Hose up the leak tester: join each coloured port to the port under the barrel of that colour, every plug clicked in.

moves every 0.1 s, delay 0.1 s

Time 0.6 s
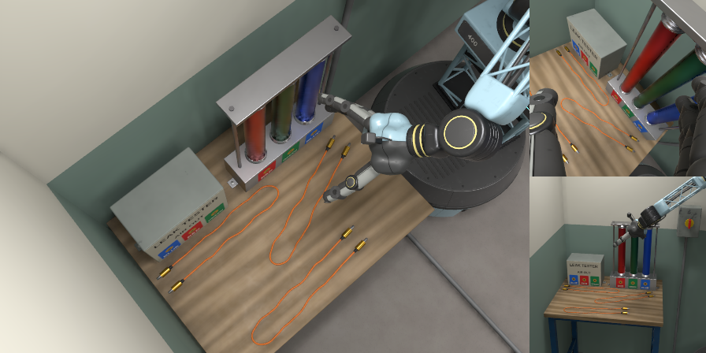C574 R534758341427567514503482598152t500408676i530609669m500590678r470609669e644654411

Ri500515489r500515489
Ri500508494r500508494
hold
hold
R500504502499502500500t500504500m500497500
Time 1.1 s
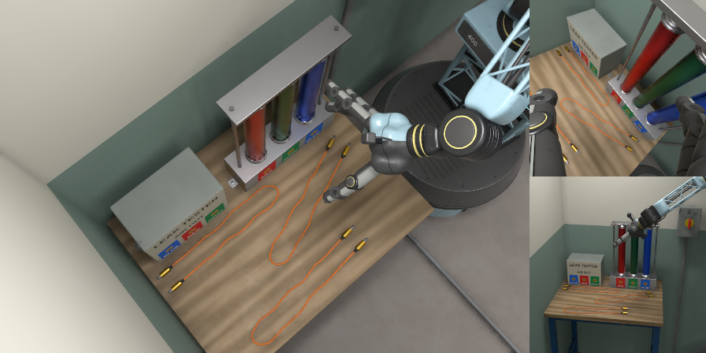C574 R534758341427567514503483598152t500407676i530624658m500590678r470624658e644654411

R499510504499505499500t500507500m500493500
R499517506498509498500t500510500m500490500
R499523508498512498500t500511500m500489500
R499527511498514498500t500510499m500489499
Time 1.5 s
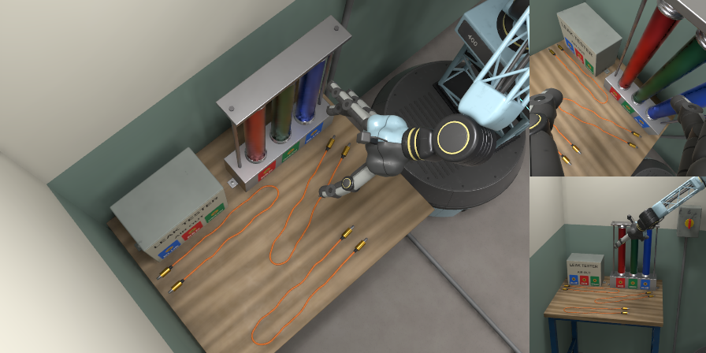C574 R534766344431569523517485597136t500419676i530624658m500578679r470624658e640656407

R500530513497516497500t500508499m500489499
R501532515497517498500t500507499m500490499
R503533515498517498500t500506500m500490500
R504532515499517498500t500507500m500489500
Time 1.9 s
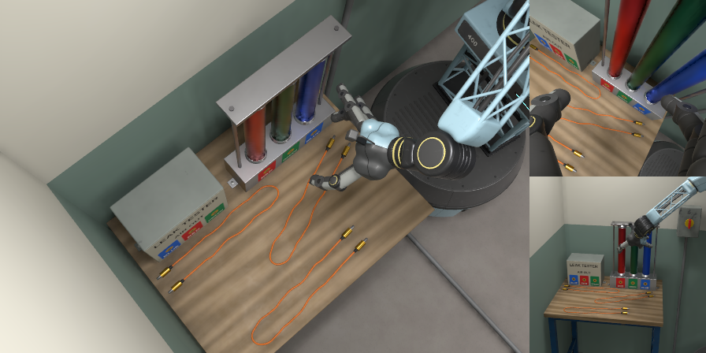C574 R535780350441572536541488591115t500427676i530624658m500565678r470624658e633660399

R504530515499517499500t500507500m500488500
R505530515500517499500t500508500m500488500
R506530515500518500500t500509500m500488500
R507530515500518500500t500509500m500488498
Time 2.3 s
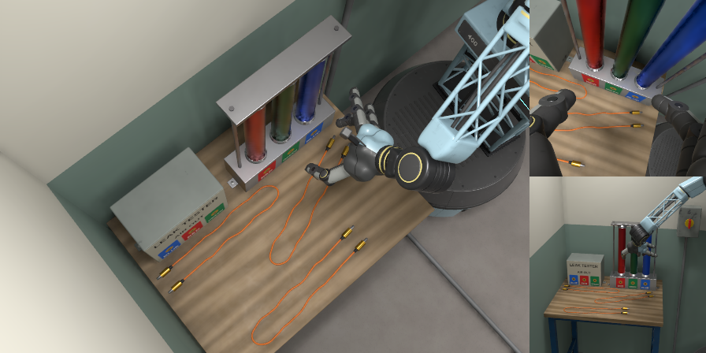C574 R537791356451572548560488579096t500434676i530624658m500553678r470624658e626666390

R509529516501517500500t500509500m500488492
R510527517502517501500t500509500m500488488
R510527516502517501500t500510500m500489485
R511527516502517501500t500510500m500490489
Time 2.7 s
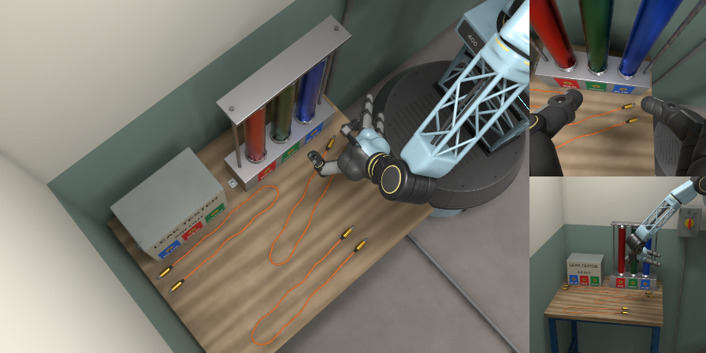C574 R541803364464571561578488561070t500444676i530624658m500537666r470624658e620672382

R512526516503517501500t500510497m500490494
R513525515504517502500t500510492m500490498
R514524515504517502500t500511487m500490500e488519479
R515524516504517503500t500511484m500489500
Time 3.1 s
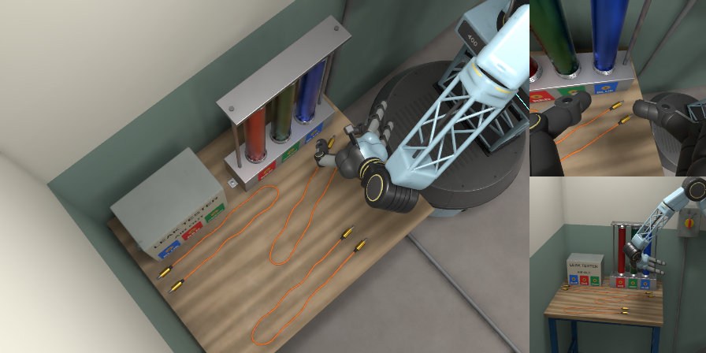C574 R548815371480566573593489536042t500459667i530624658m500524660r470624658e614680374

R515522515505516503500t500510488m500495500
R513519513505514502500t500509493m500495499
R511515510505512502500t500507498m500498500
R509511508504509502500t500506501
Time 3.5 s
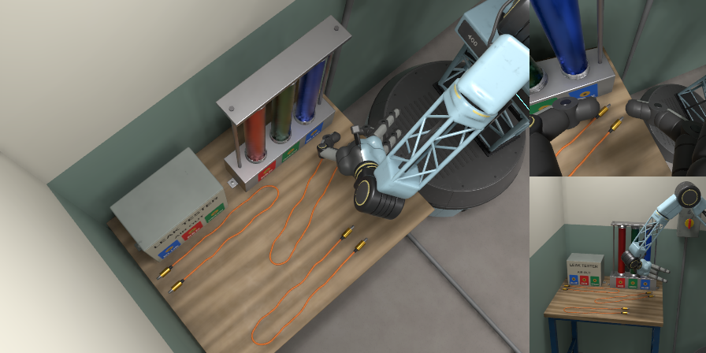C574 R553822376492561579598491518027t500468657i530624658m500519660r470624658e609687367

R507508506502505501500t500505501m500499500
R504504504501503500500t500507501
Rt500506500
Rt500506500
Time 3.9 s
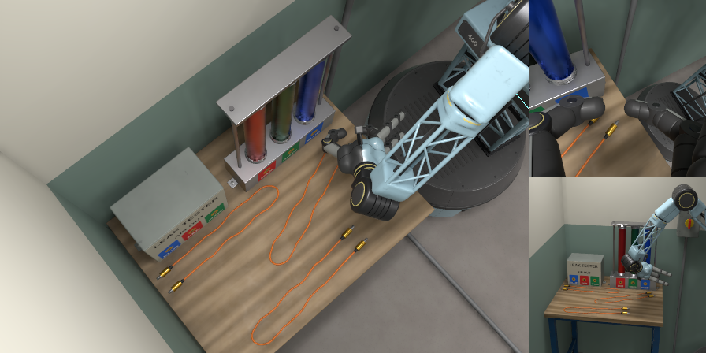C574 R555824378495559581599491512020t500475658i530624658m500518660r470624658e608689366

Rt500505500
Rt500501499m500497499
Rt500501499m500499500 B504500506
Rt500501499m500498499 B514500520
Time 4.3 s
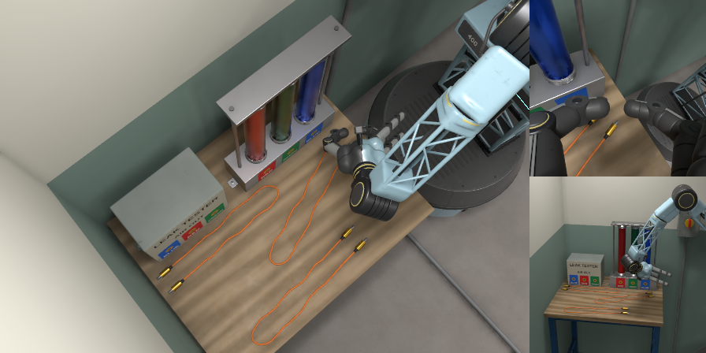C574 R555824377495559581599491512015t500478658i530624658m500516660r470624658e608689365

R500500498t500502500m500501500 B525501536
B532501547
B532501546
B525501536
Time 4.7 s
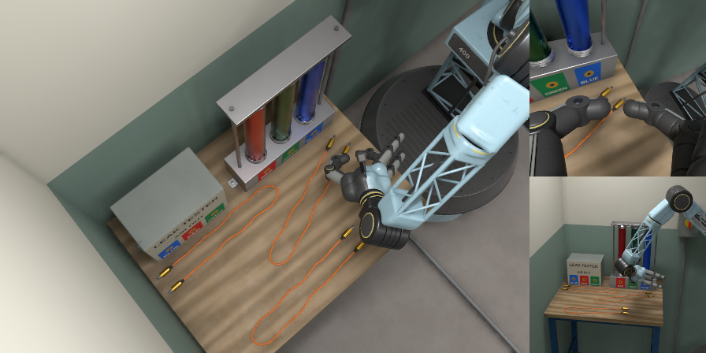C574 R554824355486559580597491524014t500480658i530624658m500517660r470624658e608689350

B513500520
hold
R499500503
R499500501
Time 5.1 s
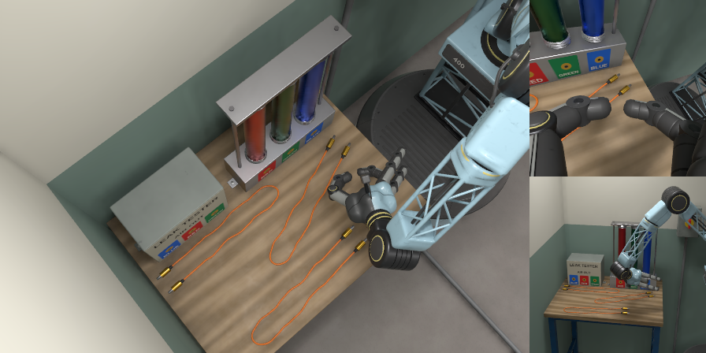C574 R554824350483559579596491528014t500480658i530624658m500517660r470624658e609690346

hold
hold
hold
hold
R497498508500501500500t500497500m500503500
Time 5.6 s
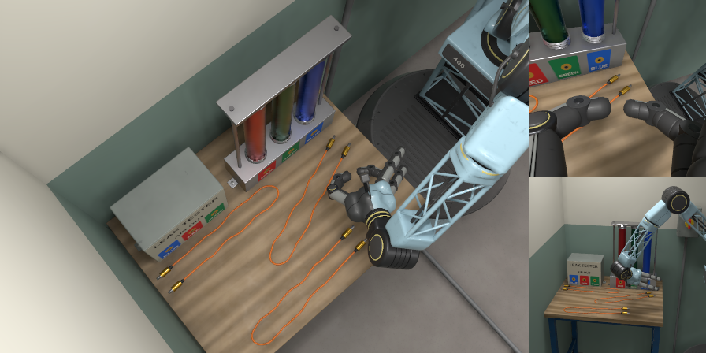C574 R554824350483559579596491527014t500480658i530624658m500517660r470624658e609689346

R494498516500503499500t500494500m500507500
R492505524501504498500t500494500
R490514528501505498500
R489522531499506498500
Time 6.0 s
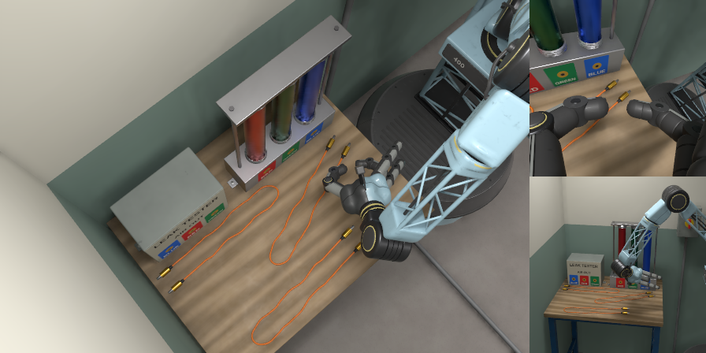C574 R551826359488558581597489522025t500475658i530624658m500523660r470624658e604690348

R488525534497507497500
R488526534494508496500
R489527531492507496500
R492526523493506498500
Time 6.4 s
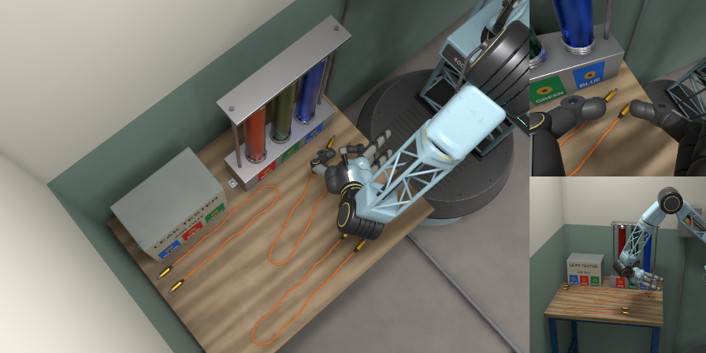C574 R547836371499563578598486513027t500474658i530624658m500524660r470624658e593693353

R495524513495504499500
R498519505
R499514502
R500507501499500500500
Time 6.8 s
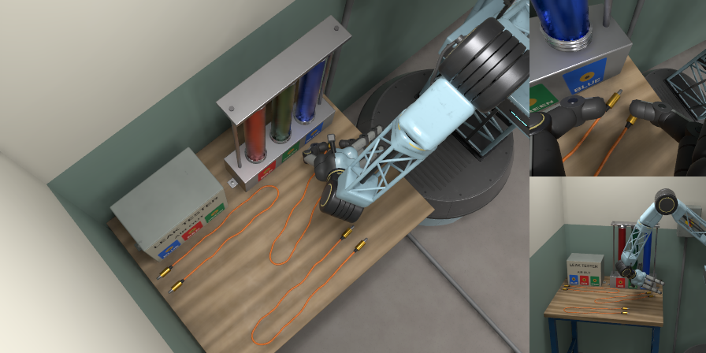C574 R545846376503567574598485509027t500474658i530624658m500524660r470624658e587698353

hold
hold
hold
hold
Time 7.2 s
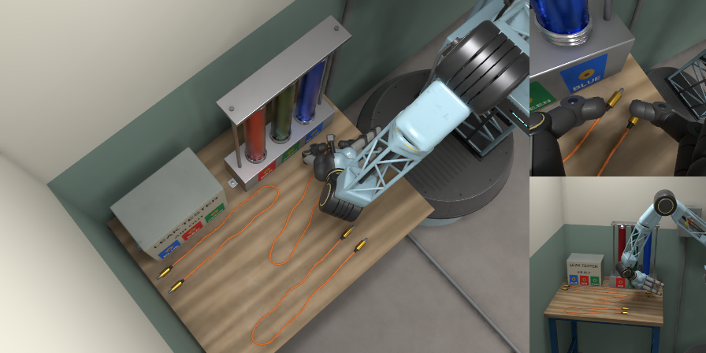C574 R545847376503567574598485509027t500474658i530624658m500524660r470624658e587698353

R500501502
R500502504
R500503505
R500504504
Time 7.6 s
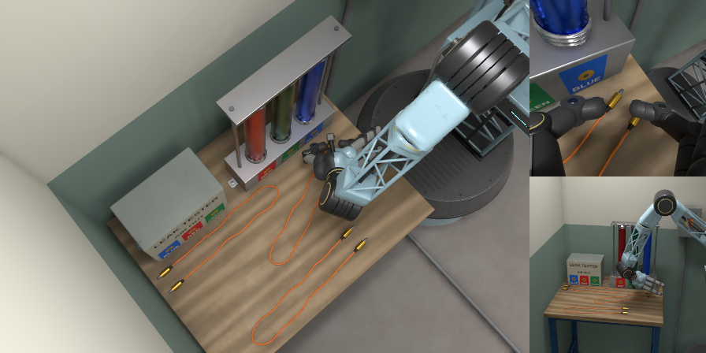C574 R545848378503567574598485509027t500474658i530624658m500524660r470624658e587698353

R500504504
R500504504
R500504503
R500505502e499504496
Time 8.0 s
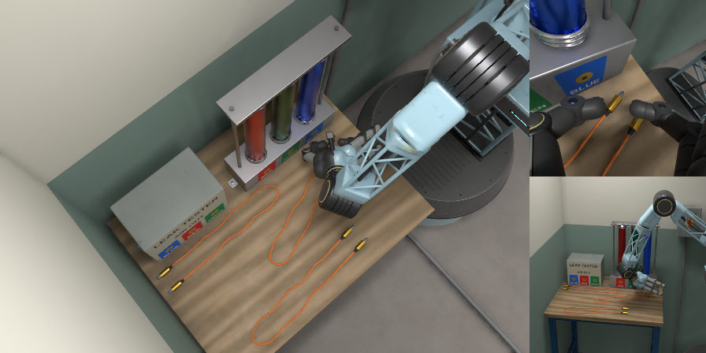C574 R545849379503567574598485509027t500474658i530624658m500524660r470624658e586699353

R500505502e499504497
R500505502e499504498
R500505502e498504499
R500505502e498504498
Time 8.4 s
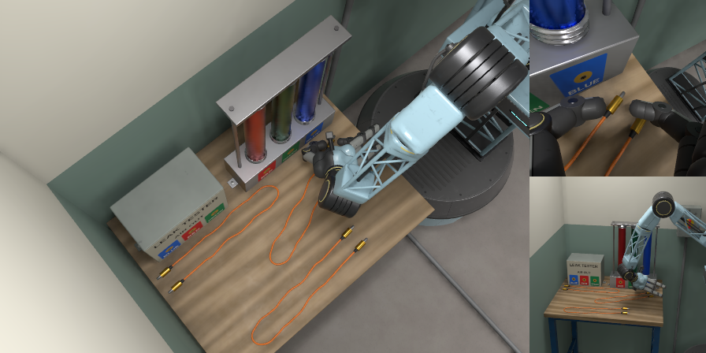C574 R545852380503567574598485509027t500474658i530624658m500524660r470624658e585701352

R500505502e497504498
R500505501500500499500e497504498
R500505501
R500506501
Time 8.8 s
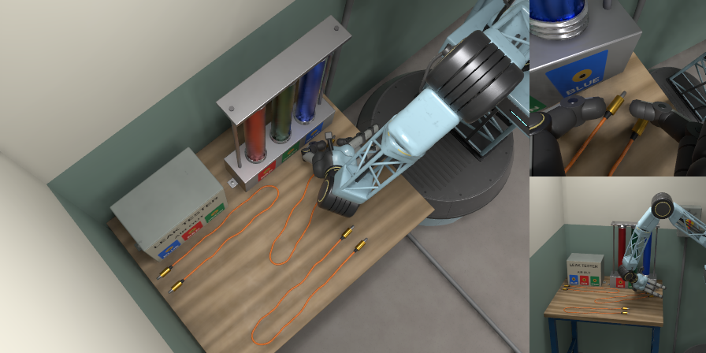C574 R545854381504567574598484509027t500474658i530624658m500524660r470624658e584702351

R500505501
R500505501
R500505501
R500506500
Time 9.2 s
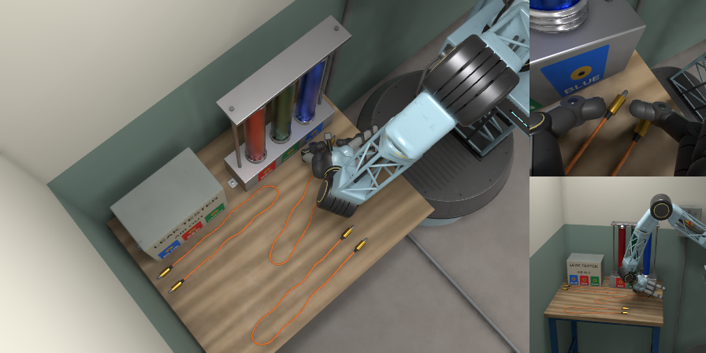C574 R545856381504567574598484509027t500474658i530624658m500524660r470624658e583704351

R500506500
R500505500
R500504500
R500503500
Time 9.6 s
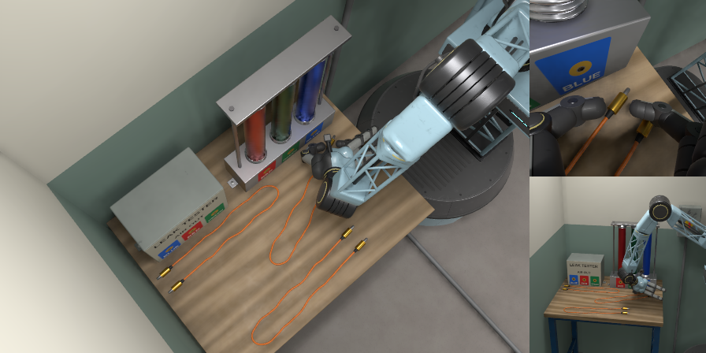C574 R545858381504567574598484509027t500474658i530624658m500524660r470624658e582706350

R500502500
R500502500
R500502500
R500502500
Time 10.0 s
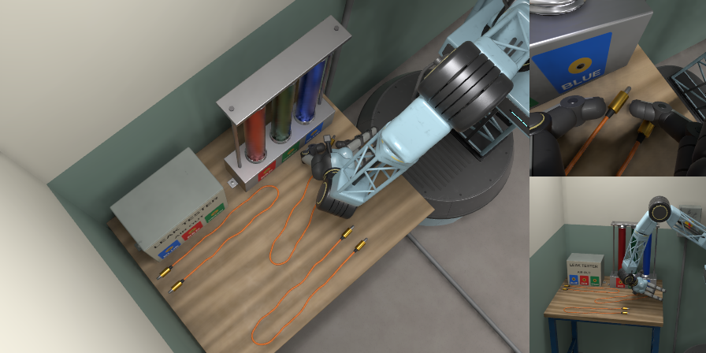C574 R545859381504567574598484509027t500474657i530624658m500524660r470624658e582707349

R500500500
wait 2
Rt500499500
hold
Rt500499501
Rt500502501m500499500
R501502501t500505500m500495500
R501505502t500505500
Rm500495500
